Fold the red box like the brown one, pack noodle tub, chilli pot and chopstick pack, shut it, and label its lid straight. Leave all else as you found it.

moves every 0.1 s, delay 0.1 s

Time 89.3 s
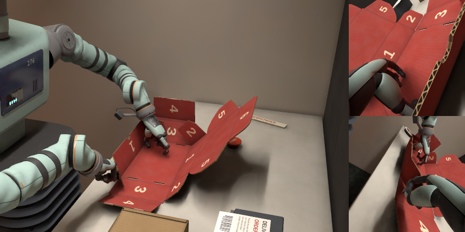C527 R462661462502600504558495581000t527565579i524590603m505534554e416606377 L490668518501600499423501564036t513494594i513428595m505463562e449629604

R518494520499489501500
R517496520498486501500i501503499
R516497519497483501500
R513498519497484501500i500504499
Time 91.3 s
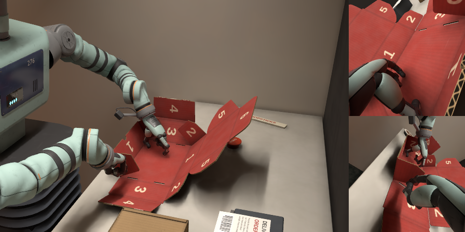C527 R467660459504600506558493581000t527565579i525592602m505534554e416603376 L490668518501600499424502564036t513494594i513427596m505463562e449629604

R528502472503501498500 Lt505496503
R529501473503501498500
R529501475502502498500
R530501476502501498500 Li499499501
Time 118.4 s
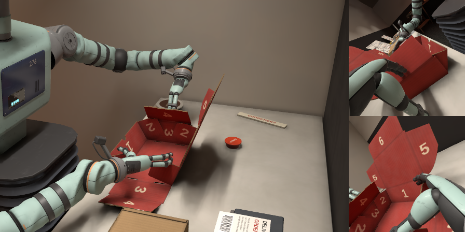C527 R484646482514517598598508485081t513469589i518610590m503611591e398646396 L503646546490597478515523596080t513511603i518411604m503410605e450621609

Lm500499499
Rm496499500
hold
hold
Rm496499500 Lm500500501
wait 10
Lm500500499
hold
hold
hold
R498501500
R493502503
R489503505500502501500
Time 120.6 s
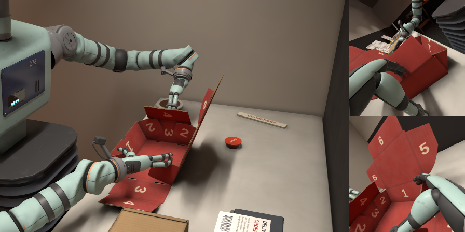C527 R482647482514517598598508484081t513469589i518610590m504611591e397647397 L503646546490597478515523596080t513511603i518411604m503410605e450621609

R488504506500503500500m495499501 Lm500500501
R488506505500503499500
R489507504500501498500m494499501
R490508503499500497500
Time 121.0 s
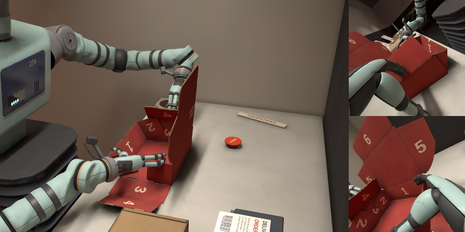C527 R478649485518518597598504481081t513469589i518610590m505611591e390652402 L503646546490597478515523596080t513511603i518411604m503411605e450621609

R493506502
hold
Rm493498501
hold
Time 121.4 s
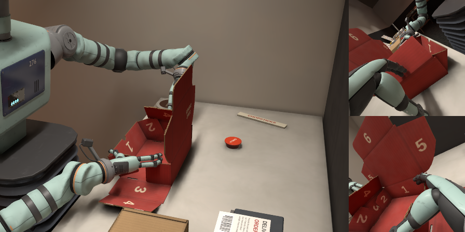C527 R477650485518519597598501481081t514469589i518610590m505611591e389653402 L503646546490597478515523596080t513511603i518411604m503411606e450621609

Rm492498501
Rt498500500 Lm500498499
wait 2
Rt497501499m491497500
Rt496501499
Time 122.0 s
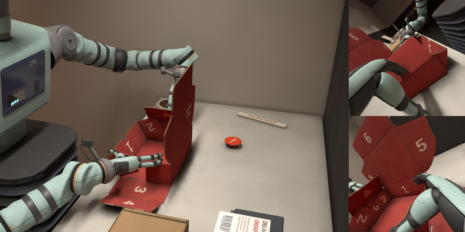C527 R477650485518519597598501481081t513469589i518610590m504611590e389653402 L503646546490597478515523596080t513511603i518411604m503411605e450621609

Rt497501500
Rt498500500
Rm492498501
Lm500498500
Rm492498502 Li501501500
Lm500498501
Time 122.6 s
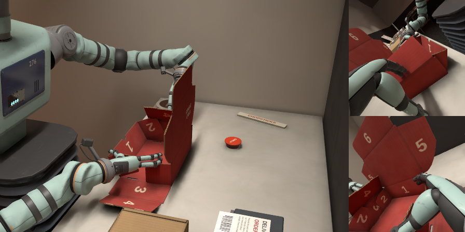C527 R477649485518519597598501481081t513469588i518610590m504611591e389653402 L503646546490597478515523596080t513511603i518412604m503410605e450621609

hold
Li500499500
Rt497501501m491497501
hold
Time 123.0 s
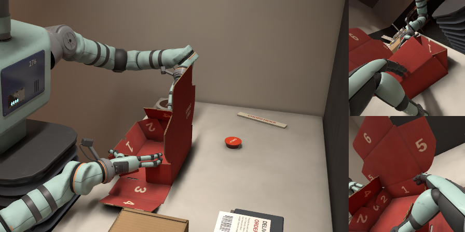C527 R477649485518519597598501481081t513469589i518610590m504611591e389653402 L503646546490597478515523596080t513511603i518411604m503410606e450621609

Lm500499499
hold
hold
hold
hold
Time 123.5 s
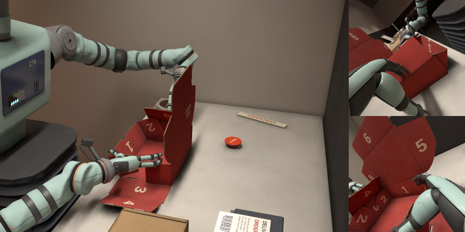C527 R477649485518519597598501481081t512469589i518610590m503610591e389653402 L503646546490597478515523596080t513511603i518411604m503410605e450621609

Rt497500500
hold
hold
hold
Rt498500500
Rm492498500
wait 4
Rm492499501
hold
Rt499500499
hold
hold
hold
Rm493498500
hold
hold
Lm501498500
Rt498500501
hold
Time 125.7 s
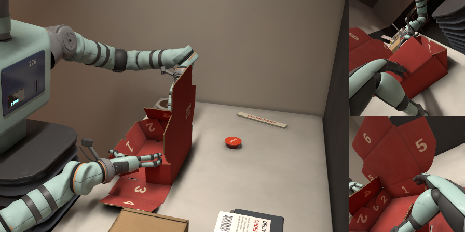C527 R477649485518519597598501481081t513468589i518610590m503610590e389653402 L503646546490597478515523596080t513511603i518411604m504410605e450621609

hold
Rt497501500m493499501
Rt498501500 Lm500499500
Rt497501500
Rt498500500
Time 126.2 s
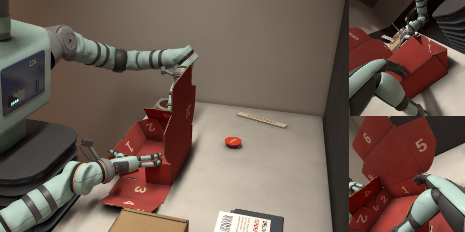C527 R477649485518519597598501481081t513469589i518610590m503611591e389653402 L503646546490597478515523596080t513511603i518411604m504410605e450621609

hold
hold
hold
hold
Rm493498501
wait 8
R500503500t500504504i500496504m498494504
R501503499t500510508i500490508m499489508
R501502498501500501500t500511509i500488509m499488509
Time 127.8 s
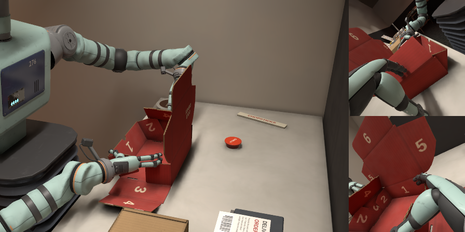C527 R477650485518519597598502481081t514472592i518606594m506607594e389653402 L503646546490597478515523596080t513511603i518411604m504410605e450621609

R501502498t498509507i500487509m498488509
R501502498t498506504i500487508m497487508
R501501498501500500500t497505502i500486506m497486506 Lm499499499
R501501497t497506502i500486503m497486503
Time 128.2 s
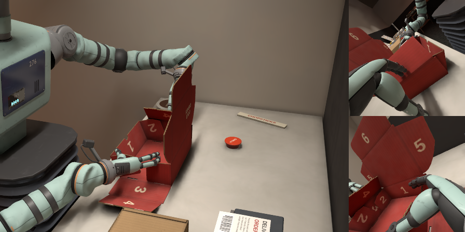C527 R478650484518518597598501481081t516481599i518589604m506593604e390652402 L503646546490597478515523596080t513511603i518411604m504410605e450621609

R501501497t497507503i500490501m497487501
R501501497501499501500t497508504m497489501
R501501497t497508504i500495500 Lm500499500
R501501497t498511502i500495500m497494500
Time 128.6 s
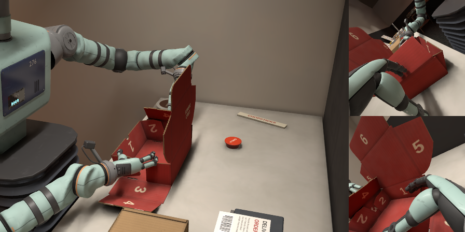C527 R479650483517518597598501482080t515488603i518579605m506581605e391651400 L503646546490597478515523596080t513511603i518411604m503410605e450621609

R501501498t498511501m498495500 Lm500499501
R501501498m498495500
R501501497500500500500t499506500
R502501497t499508501i500496500
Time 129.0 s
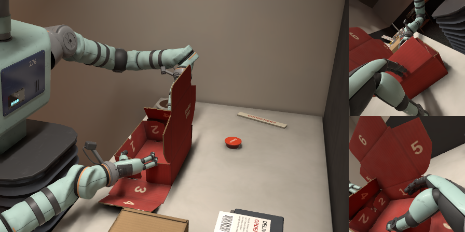C527 R480650482517518597598500482063t514499604i518574605m506576605e392650399 L503646546490597478515523596080t513511603i518411604m503410605e450621609

R502501498500499500500t500524499i500486499m498493499
R502501499500499499500t501534496i499479498m498489499
R502502498500499499500t500523496i499489499m498493499
R502502498500499499500t499503499i500501500m498499500
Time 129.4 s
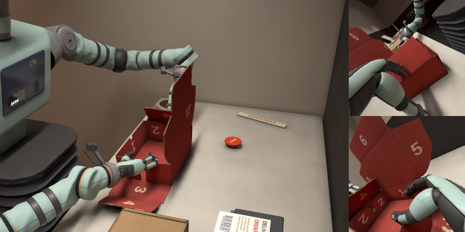C527 R481650482517519597599498483025t515525603i517558604m505568604e393648397 L503646546490597478515523596080t513511603i518411604m503410606e450621609

R501502499500499499500t498489502i500509502m498503501
R501502499500499498500t498485503i500510502m498505501
R502503498500498498500t497487502i500508501
R501503498500499498500t497489501i500505500m498504500
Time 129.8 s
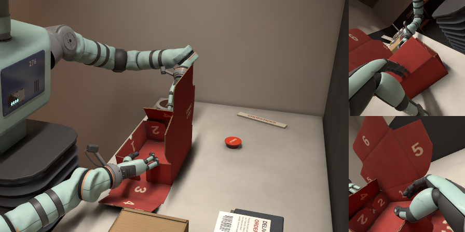C527 R482650481516519597599495485035t517520604i517567606m505569605e396646395 L503646546490597478515523596080t513511603i518411604m503410606e450621609

R500503499500499498500t496491500i501504499
R500503500t496492500m498503500
R500503500500500500500t495492500i500503500 Lm501500499
hold
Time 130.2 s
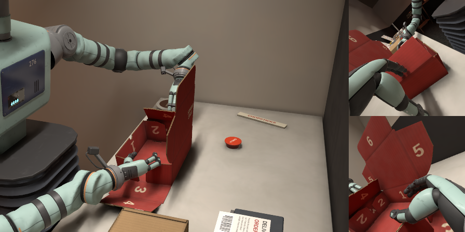C527 R482650481515519597599493487047t518512605i518572605m505572605e397645394 L503646546490597478515523596080t513511603i518411604m503410605e450621609

Rm498502500
Rt494495499
Rt494495499
hold
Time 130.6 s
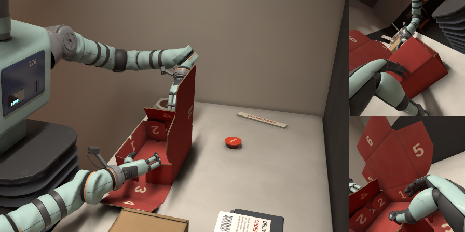C527 R482650481514519597599493487050t518510605i517573606m505572605e397645394 L503646546490597478515523596080t513511603i518411604m504410605e450621609

Rt494495500
Ri500501500 Lm499500500
hold
Lm499500501
hold
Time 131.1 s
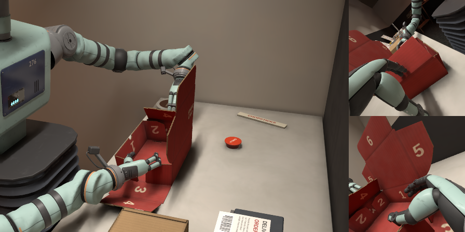C527 R482650481514519597599493487052t518508605i517574606m505573605e397645394 L503646546490597478515523596080t513511603i518411604m503410605e450621609

Lm500499501
hold
hold
hold
hold
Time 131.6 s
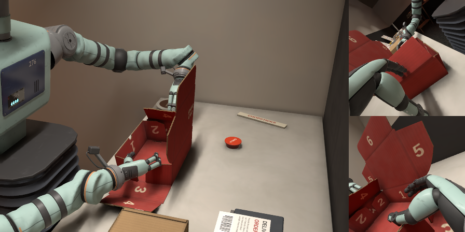C527 R482650481514519597599493487052t518508605i517574606m505573605e397645394 L503646546490597478515523596080t513511603i518411604m503410606e450621609

hold
Lm500500499
Lm500501499
hold
hold
hold
Li499500500
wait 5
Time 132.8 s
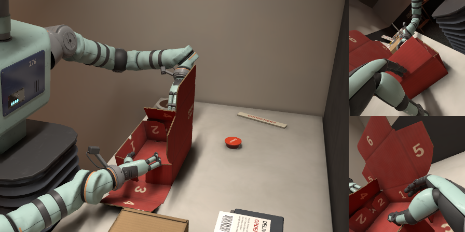C527 R482650481514519597599493487052t518508605i517574606m505573605e397645394 L503646546490597478515523596080t513511603i517411604m503411605e450621609

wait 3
Li500501499
Li500502500
Li500501500
Li500499500
Lm500499500
Li500499500
Lm500499501
hold
hold
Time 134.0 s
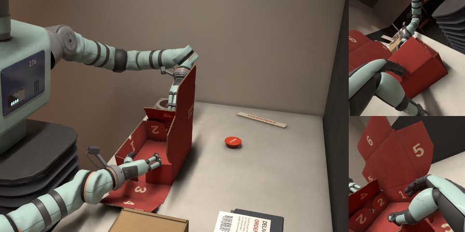C527 R482650481514519597599493487052t518508605i517574606m505573605e397645394 L503646546490597478515523596080t513511603i517411604m503410606e450621609

Lm500499500
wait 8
Lm500500499
hold
hold
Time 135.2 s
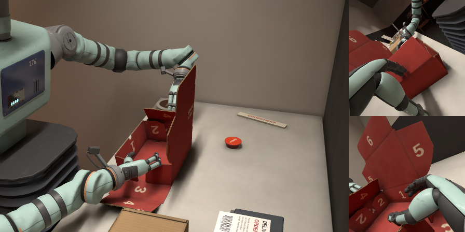C527 R482650481514519597599493487053t519508605i517574606m505573605e397645394 L503646546490597478515523596080t513511603i517411604m503410605e450621609

hold
hold
Lm500499500
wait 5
Lm500499500
Lm500499501
hold
hold
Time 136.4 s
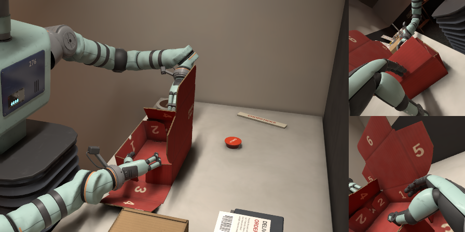C527 R482650481514519597599493487053t518508605i517574606m505573605e397645394 L503646546490597478515523596080t513511603i517411604m503410606e450621609

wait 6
Lm500500499
hold
hold
hold
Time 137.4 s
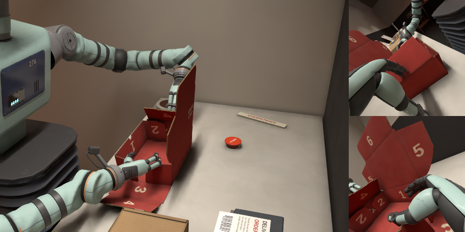C527 R482650481514519597599493487053t518508605i517574606m505573605e397645394 L503646546490597478515523596080t513511603i517411604m503410605e450621609

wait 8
Lm500499500
hold
Lm500499500
Lm500499500
Lm500499501
hold
hold
hold
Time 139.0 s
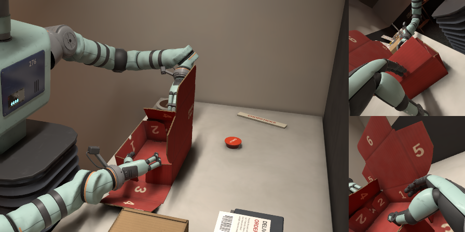C527 R482650481514519597599493487053t518508605i517574606m505573605e397645394 L503646546490597478515523596080t513511603i517411604m503410606e450621609

hold
hold
hold
Lm500501499
hold
hold
hold
hold
Lm500499500
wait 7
R499504501500502498500t494505499i500493500m499495500 Lm500498500
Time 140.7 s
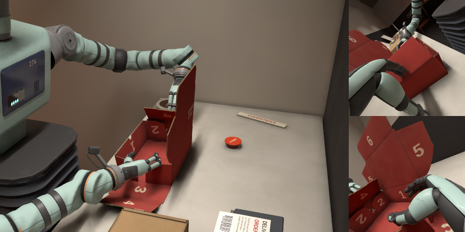C527 R482650481514519597599493487053t518508605i517574606m505573605e397645394 L503646546490597478515523596080t513511603i517411604m503411605e450621609

R500505501499503495500t495517498i500480498m499486499
R500506501499503494500t496529493i500472495m499482497
R500505502499502495500t498535486i499471491m499482496
R500504502499502495500t499527487i499481492m499486496
